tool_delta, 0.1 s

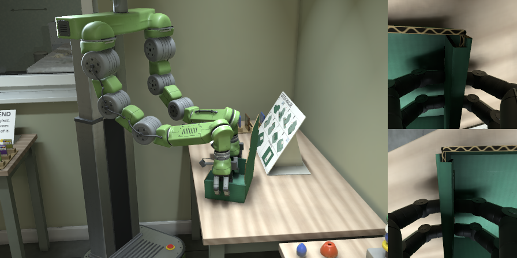R 103 787 1430, 5 100 -5, 26 3 97, 5, tips 18 -13 129, 18 8 127, -18 7 130, -18 -14 129. L 163 798 1661, 10 99 11, 24 -13 96, 6, tips 18 7 126, 18 -15 126, -18 -16 127, -18 5 130. Base. Camera 1599, -1 34 94, 100 2 0

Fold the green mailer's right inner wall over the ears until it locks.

R500500504500500500495t500510494i500489493m500479483r500518488 L500500504500500500494t500497498i500505499m500517488r500478482 B500500500
